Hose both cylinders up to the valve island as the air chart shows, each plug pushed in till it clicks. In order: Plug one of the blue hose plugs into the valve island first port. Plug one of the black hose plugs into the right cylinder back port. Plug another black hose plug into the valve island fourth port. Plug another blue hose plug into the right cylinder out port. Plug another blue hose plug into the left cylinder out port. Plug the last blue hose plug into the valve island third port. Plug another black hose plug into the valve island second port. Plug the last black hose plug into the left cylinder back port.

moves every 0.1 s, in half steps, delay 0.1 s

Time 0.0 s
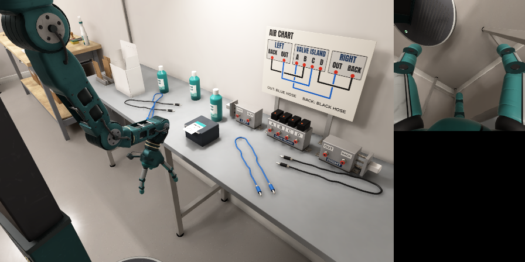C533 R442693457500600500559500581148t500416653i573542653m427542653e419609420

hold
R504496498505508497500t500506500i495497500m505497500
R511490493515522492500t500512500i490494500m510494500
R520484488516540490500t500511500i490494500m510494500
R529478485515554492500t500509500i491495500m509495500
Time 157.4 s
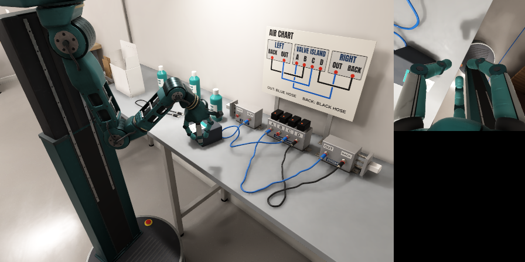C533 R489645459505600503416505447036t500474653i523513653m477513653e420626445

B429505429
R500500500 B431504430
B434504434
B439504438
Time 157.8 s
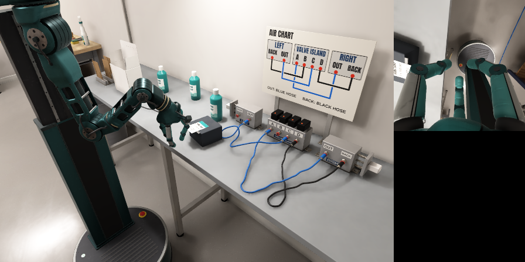C533 R462645458506600501406506467036t500474653i523513653m477513653e389626462

R504502499 B445503444
B454503454
R504502499 B462502462
B471501471
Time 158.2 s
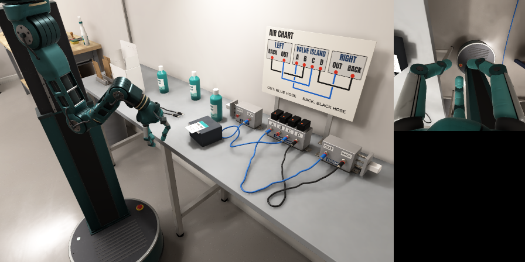C533 R446645461506600500402506482036t500474653i523513653m477513653e374626475

R504502499 B481501483
B492501492
hold
hold
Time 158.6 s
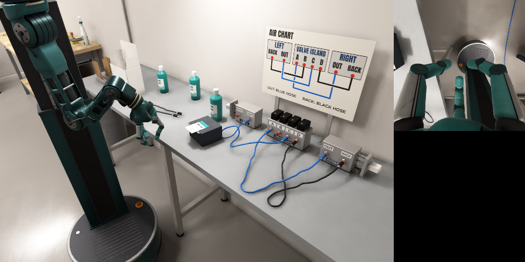C533 R442645463506600500401506485036t500474653i523513653m477513653e371626479

hold
hold
hold
R499498503
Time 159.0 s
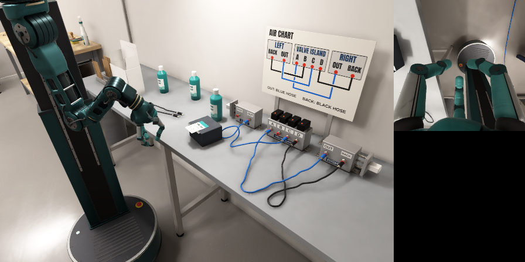C533 R443645462505600500401505485036t500474653i523513653m477513653e371626479

hold
hold
hold
hold
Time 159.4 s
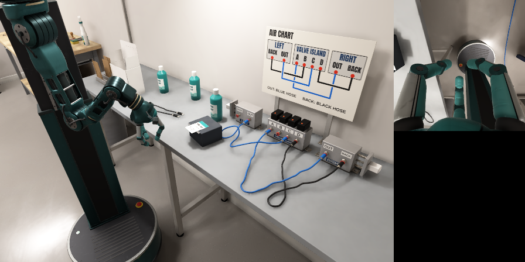C533 R443645462505600500401505485036t500474653i523513653m477513653e371626479

B500500500 E506500
E528500
E561500
E595500
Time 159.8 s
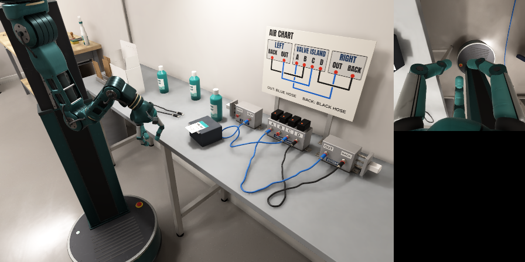C533 R442645462506600500401505485036t500474653i523513653m477513653e371626479

E621500
E633500
E628500
E606500
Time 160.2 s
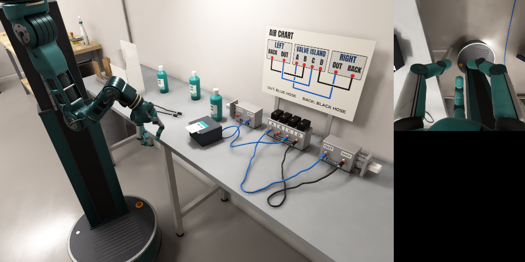C533 R442645462505600500401505485036t500474653i523513653m477513653e371626479

E571500
hold
hold
hold
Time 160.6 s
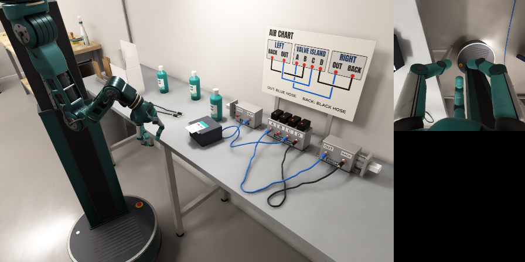C533 R442645462505600500401505485036t500474653i523513653m477513653e371626479

hold
hold
hold
R501504525500492500500
R505510554497482501500
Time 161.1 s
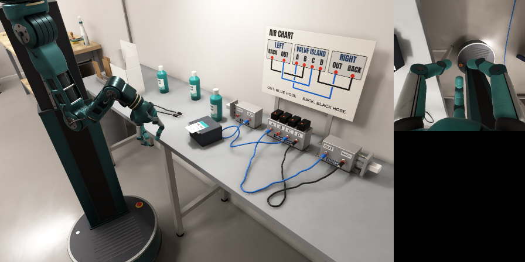C533 R443645462505600500401505484036t500474653i523513653m477513653e371626479

R509516584496474500500
R510520604496468500500
R511522616497464501500
R512522619497462501500
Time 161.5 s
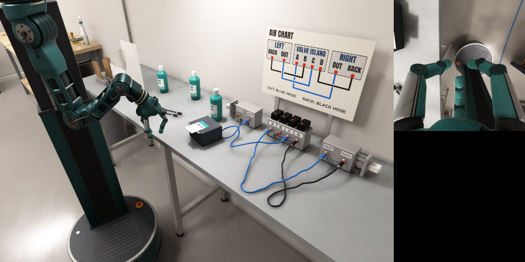C533 R444649481505600498407504465036t500474653i523513653m477513653e369626482

R511522621496462498500
R511522621496464498500
R511522621498466499500
R513522621498468499500
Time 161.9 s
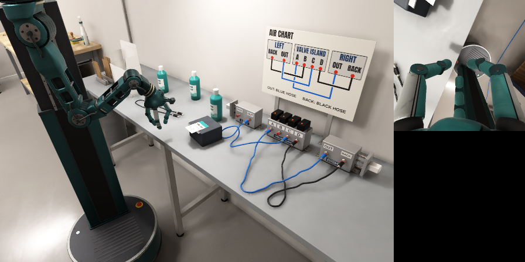C533 R447653506506600496419502441036t500474653i523513653m477513653e371626485

R513522621497468496500
R513522621497470496500
R513522621499472497500
R512520619499476497500
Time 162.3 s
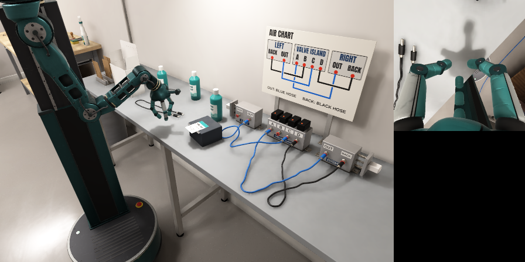C533 R449658531508599494434501425036t500474653i523513653m477513653e377625492

R510520613499478497500
R511518603499482497500
R509514579499486497500
R507508554501492498500
